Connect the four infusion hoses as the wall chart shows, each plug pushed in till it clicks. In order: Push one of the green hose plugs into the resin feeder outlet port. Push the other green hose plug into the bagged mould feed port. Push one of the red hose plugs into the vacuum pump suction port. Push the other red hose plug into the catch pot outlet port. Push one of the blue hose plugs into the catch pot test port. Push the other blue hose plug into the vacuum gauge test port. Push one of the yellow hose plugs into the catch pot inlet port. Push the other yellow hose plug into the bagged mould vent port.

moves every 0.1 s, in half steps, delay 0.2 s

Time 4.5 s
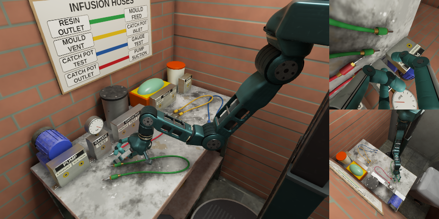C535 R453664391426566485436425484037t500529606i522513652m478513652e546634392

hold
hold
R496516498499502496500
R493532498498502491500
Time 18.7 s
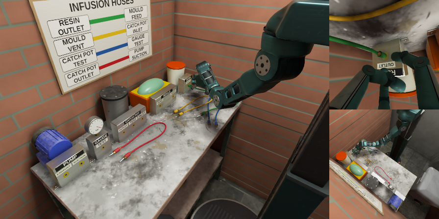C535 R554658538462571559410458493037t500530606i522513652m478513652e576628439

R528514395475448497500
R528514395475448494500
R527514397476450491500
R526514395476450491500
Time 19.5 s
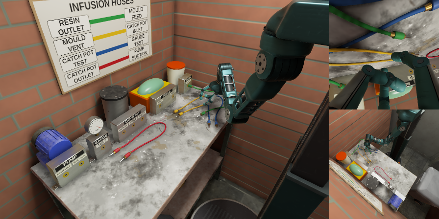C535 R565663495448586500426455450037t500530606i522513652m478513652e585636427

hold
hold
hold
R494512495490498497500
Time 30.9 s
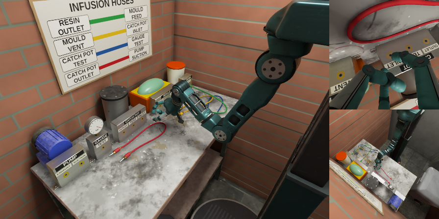C535 R488660453427568511434435462038t500530607i522513652m478513653e565640405

R440504408492456493500
R439506406491456492500
R437506407490454490500
R437506407490454487500
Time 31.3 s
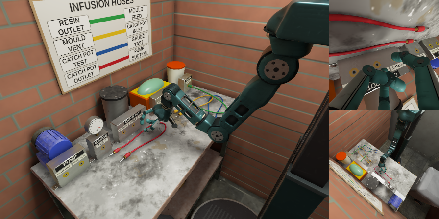C535 R475662433431571485446435446038t500530606i522513652m478513653e557638404

R438504409491456484500
R445504421489464483500
R457502440489472483500
R477502467493484488500
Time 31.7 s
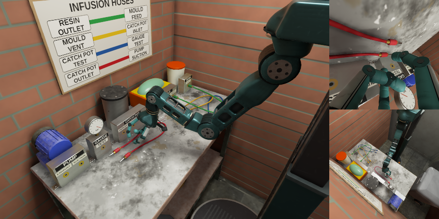C535 R463663413447575460459436435038t500530607i522513652m478513653e543631404

hold
hold
hold
hold
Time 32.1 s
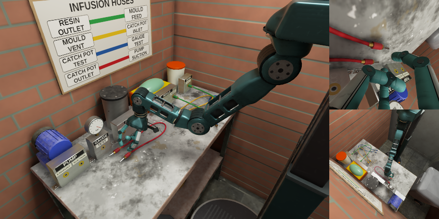C535 R459664407457576452460436434038t500530606i522513652m478513653e538627404

hold
R498500501
R498500501
hold
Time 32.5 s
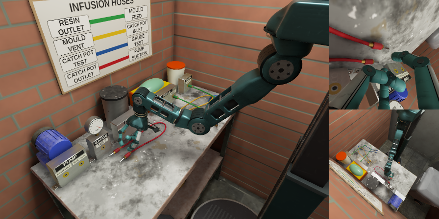C535 R459664407457576452460436434038t500530607i522513652m478513653e538627404

hold
hold
hold
R500516500499498496500
R502532499498498491500
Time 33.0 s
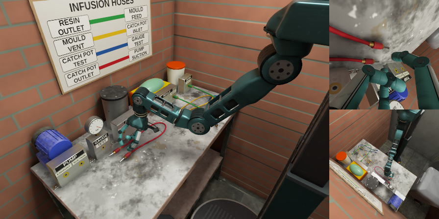C535 R459664407456576452460436434038t500530607i522513652m478513653e538627405

R502544499496498488500
R502548499496500488500
R500544500498500491500
R500536500501500494500
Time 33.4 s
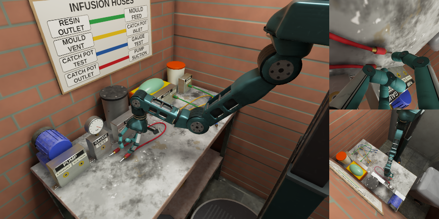C535 R459670407462578450457437435038t500530606i522513652m478513653e536625405

R500524500
R500514500
R500506500500500500500
hold
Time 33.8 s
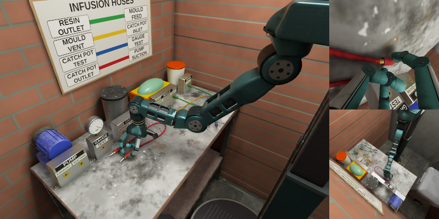C535 R459677407465579450455439435038t500530607i522513652m478513653e535625405

R500500500
hold
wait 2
R502500499
hold
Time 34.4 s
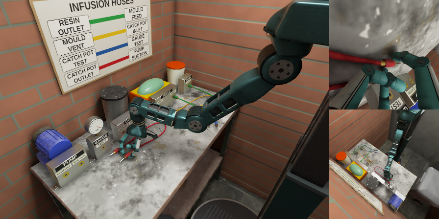C535 R459678407465579450455439435038t500530607i522513652m478513653e535625405

hold
hold
Ri494496501m506496501
Ri487492494m513492494
Ri487492494m513492494
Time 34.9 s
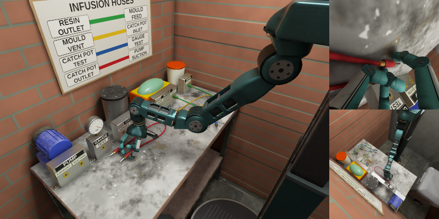C535 R460678407465579450455439435036t500530606i521512653m479512653e535625405

Ri487492493m513492493
Ri487493493m513493493
hold
hold
hold
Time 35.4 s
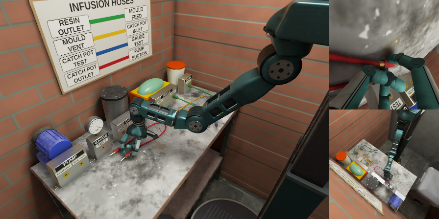C535 R459678407465579450455439435025t500530606i514508650m485508650e535625405

hold
R504476499503504510500
R511452492504510522500
R530444477502522529500
R548448461495534529500
R564460449488540527500
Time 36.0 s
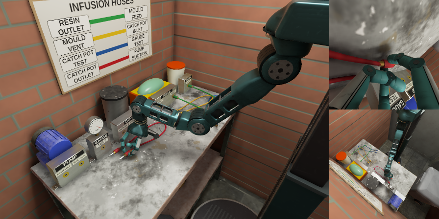C535 R460671406455576453458436436025t500530607i514508650m485508650e544632402

R571472441481542525500
R566482432472540516500
R553486427467538510500
R519492425463536501500
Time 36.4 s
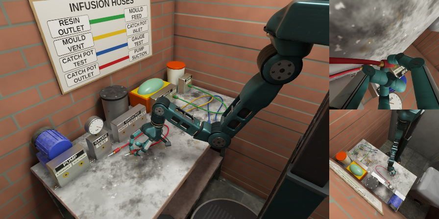C535 R473664396430562464455423455025t500530606i514508650m485508651e566642394

R481496429462534493500
R446500443462534486500
R427502457464534482500
R420504468466536478500
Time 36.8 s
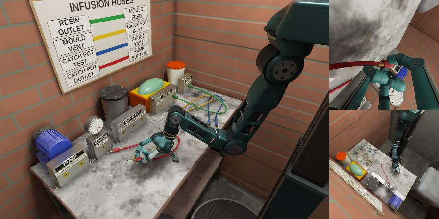C535 R474661381422554469447416487025t500530606i514508649m485509651e568642391

R420502468467536477500
R420502468469538479500
R417502467470538480500
R417504470473540481500
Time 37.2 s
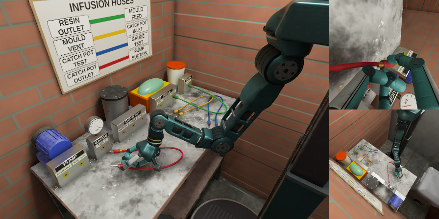C535 R458663374423559475437426522025t500530606i513508649m485509651e551637390

R414506473475542481500
R410512481478544484500
R412516489481544485500
R426520506484540489500
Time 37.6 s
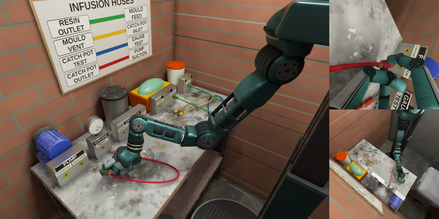C535 R440664368426565486438441553025t500530607i513508649m485509651e535627387

R447518516490532493500
R472514516495520496500
hold
R500500503
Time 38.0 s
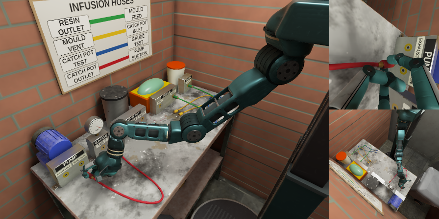C535 R427668369429570498451452572025t500530606i513508649m485509651e525618386

hold
R501500502497500500500
R502498513493504500500
R507496525487510500500
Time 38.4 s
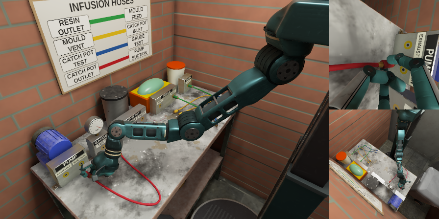C535 R426668370429570499452452573025t500530607i513508649m485509651e525618386

R503494528483512501500
R499492518483512501500
R491496512490508500500
R490498507
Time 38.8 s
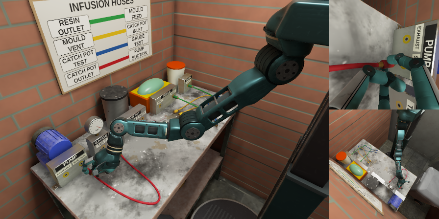C535 R427667374428570497457460581025t500530606i513508649m485509651e527620390

R486500508
R487500510
R490498507
hold
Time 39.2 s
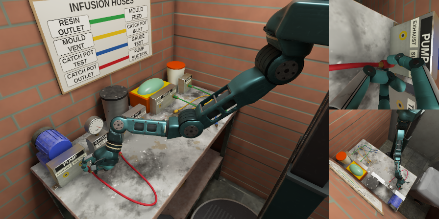C535 R425667376428570497459462583025t500530607i513508649m485509651e524617391

hold
hold
R494500505
R486500511
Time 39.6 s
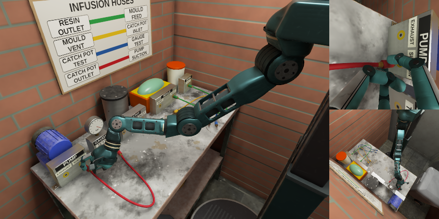C535 R424667376428570497459462583025t500530607i513508649m485509651e524617391

R479498516
R479498519
R479500516
R479498516
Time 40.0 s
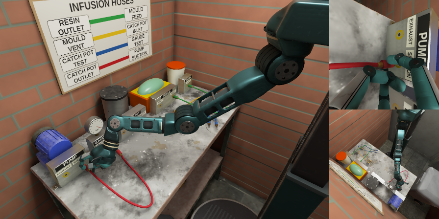C535 R421667378429570496458462583025t500530607i513507649m485509651e520612392

R478498517
R481500515
hold
Rt500500499
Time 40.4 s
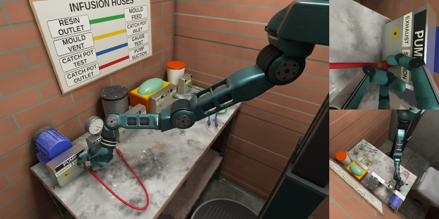C535 R419667380429570496458462583025t500530607i512507649m484509651e517607393

R490500510t500500498
hold
hold
R495500506
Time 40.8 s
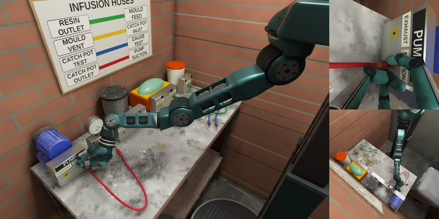C535 R419667380429570496458462582025t500530605i512507648m484509651e516607393

R501500502
R506500498
R509500496
R509500496
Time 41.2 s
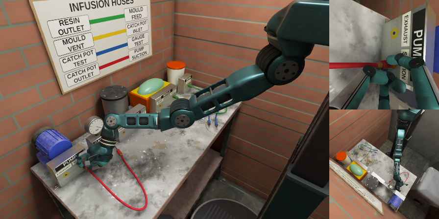C535 R419667380428570497459462583025t500530605i513507649m484509651e518610393

Rt500499499
hold
hold
Rt500500501i505503499m495503500
Ri506504499m494504499
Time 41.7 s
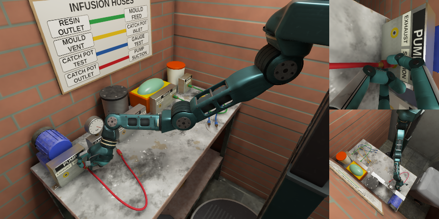C535 R419667380428569497459461583025t500529604i513508649m484509651e519611393

Rt500501502
Rt500501502i507504500m493504500
Ri506503502m497502501
Ri503502503m499500502
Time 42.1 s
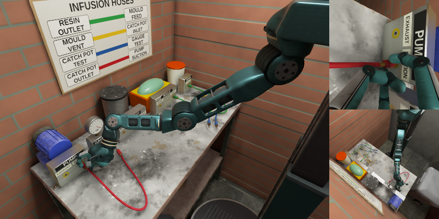C535 R420667379428570497459462583035t500529606i519511648m478513650e519611393

Ri500500503
Rm502499501
Ri499500501
hold
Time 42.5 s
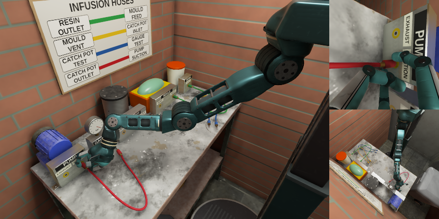C535 R420667379428570497459462583038t500530607i522513652m477513652e519611393

hold
R510480503
R526460508505502496500
R549454528518506491500
R565464546531510484500
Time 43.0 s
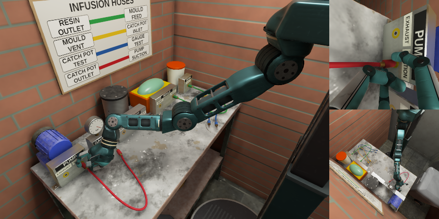C535 R421665380429570497459462583037t500530606i522513652m478513652e522614393

R572486561537512479500
R570504570539512478500
R569518574539512478500
R565522572537512477500
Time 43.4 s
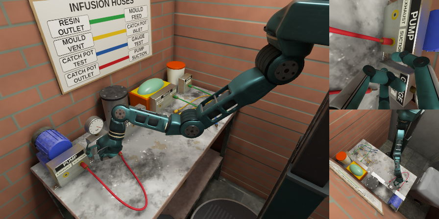C535 R435659390437576516459450576037t500530607i522513652m478513652e529621391

R556520563533510480500
R543516550525508483500
R525508529516504491500
R510504510506502495500
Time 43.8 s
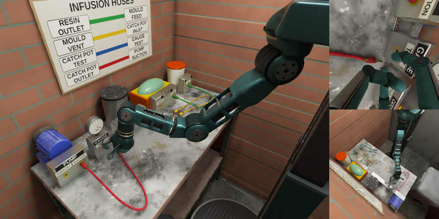C535 R447663404450577539456439566037t500530606i522513652m478513652e532625391

hold
hold
R497514500501502494500
R496532498500506487500
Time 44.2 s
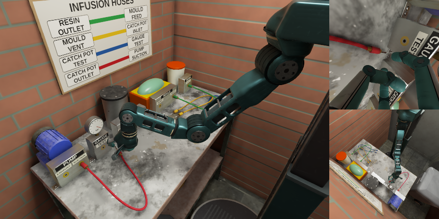C535 R449664407453577543455437564037t500530606i522513652m478513652e533625391

R496544498499508483500
R496546498498510481500
R500542500499506486500
R500534500500502493500
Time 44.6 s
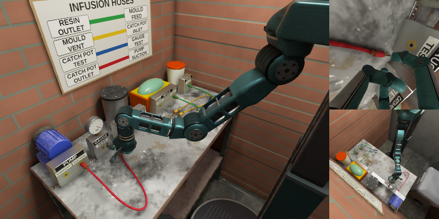C535 R449670406462581545452441565037t500530607i522513652m478513652e527620391

R503524500
R500512500
R500506500
hold
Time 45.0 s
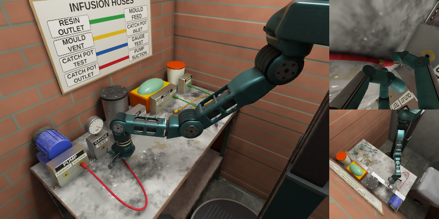C535 R449677406467583545451444567037t500530606i522513652m478513652e526619390

hold
hold
Ri494496501m506496501
Ri487493495m513493494
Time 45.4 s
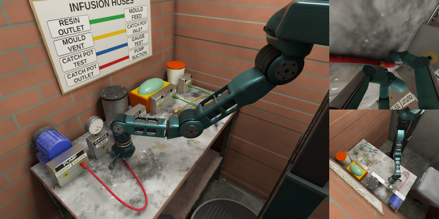C535 R449677406467583545451444567037t500530607i522513652m478513652e526619391

Ri487492494m513492494
Ri487492493m513492493
Ri487493492m513493492
hold
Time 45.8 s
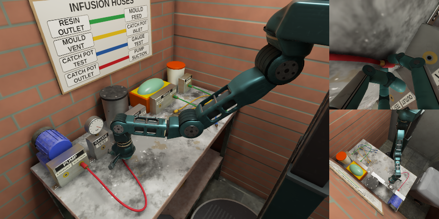C535 R449677406467583545451444567026t500530606i515509650m486508650e526619391

hold
Rm512493493
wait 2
R504480499498500504500
R510462500496498508500
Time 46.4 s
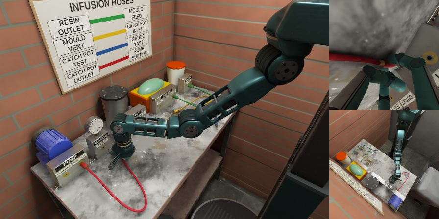C535 R449677406467583545451444567025t500530606i515509650m486508649e526619391

R522456509489492518500
R529464518481486527500
R536476531475482529500
R536482538473480531500
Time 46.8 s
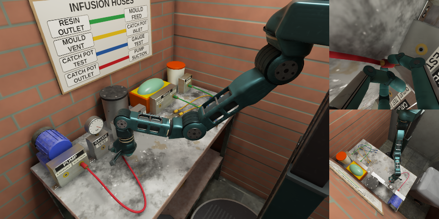C535 R452671407458582539453443568025t500530607i515509650m486508649e535627393

R537490542472480529500
R537496542471480527500
R534502542471480525500
R533504540470480523500
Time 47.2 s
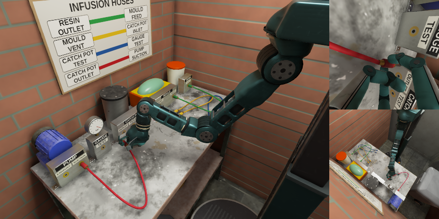C535 R459667414437576516455448572025t500530606i515509650m486508649e549635401

R527504535472484516500
R519502525479490509500
R508500514488496501500
R504500505496498501500
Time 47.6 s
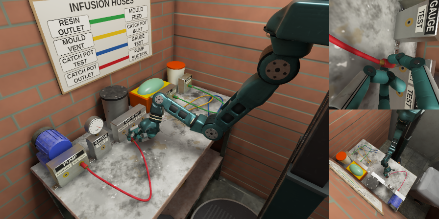C535 R464667421426567493453456577025t500530607i515509650m486508649e555636408

hold
R502500499500500500500
R500500500
R498500501499496498500
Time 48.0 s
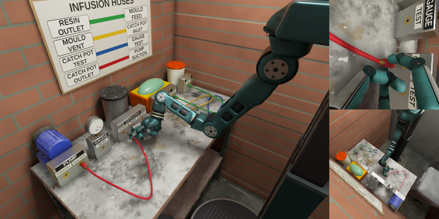C535 R465667422426566490452459577025t500530606i515509650m486508649e555636408

R495502506496490498500
R493502510494484499500
R494500515493482500500
R495498514493486500500
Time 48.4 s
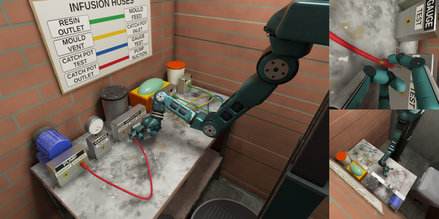C535 R465668422427567485448460576025t500530607i515509650m486508649e552634411

R493498510
R490500507
R487498510
R489500508
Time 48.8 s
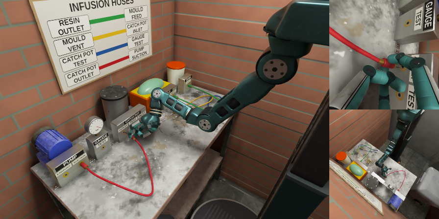C535 R463668425428566477443463573025t500530606i515509650m486508649e549631415

hold
hold
hold
R492498506
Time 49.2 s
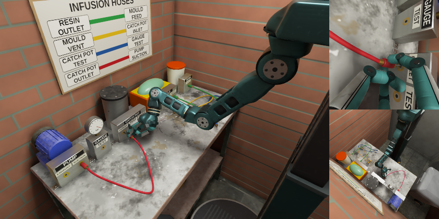C535 R461668426428566477443463573025t500530607i515509650m486508649e547630416

R484500512
R479500516
R481500517
R479498519
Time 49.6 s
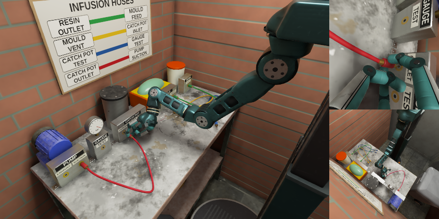C535 R460668427429566477442463573025t500530606i515508650m487508649e545628417

R479500516
R478500517
R481502515
R486500511
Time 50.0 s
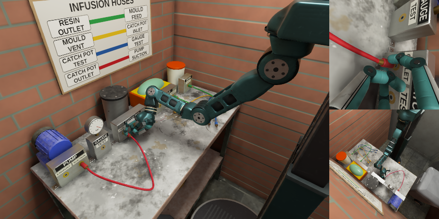C535 R457668429429566477442463573025t500530607i515509649m487508649e542625419

hold
hold
R495500504
R500500500
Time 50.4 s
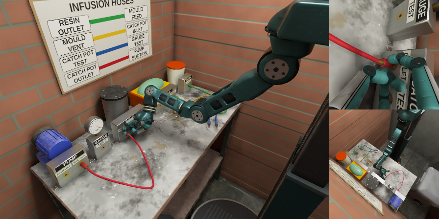C535 R456667430429566477442463573025t500530606i515509649m487507648e541624420

R505500496t500499498
R508500494t500499497
hold
hold
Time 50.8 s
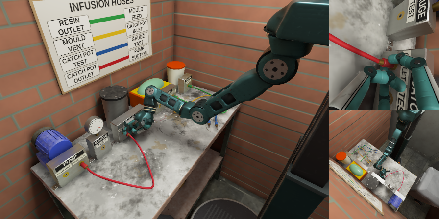C535 R456667430428566478443463573025t500529605i515509650m487508649e543626419

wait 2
Rt500500502i504503499m495503499
Rt500501503i506503499m494503499
Ri506504499m494504499
Ri507504499m493504499
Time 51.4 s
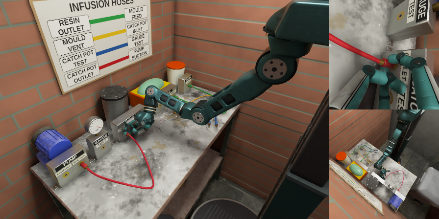C535 R457667429428566477443463573027t500529605i517510649m485509648e543626419

Rt500499498i504502502m495503502
R500502500i501501503m498501503
Ri498499502m501499502
Ri498499502m501499503
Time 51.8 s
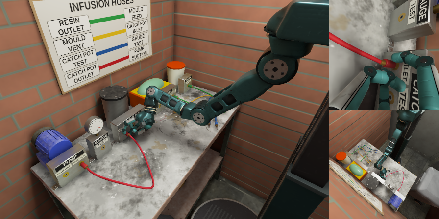C535 R457667429428566477443463573038t500529605i524514649m478513649e543626418

Rm500500502
Rt500501501
Rt500501502
hold
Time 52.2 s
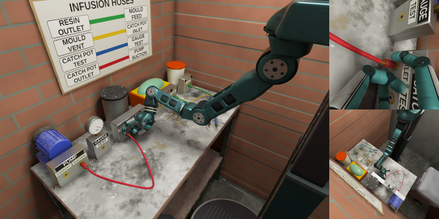C535 R457668429428566477443463573037t500530606i522513652m478513652e543626418

R501498502501500502500
R507488502510500513500
R515478503519498525500
R530468507532490536500
R544462512542482539500
R557466515551476534500
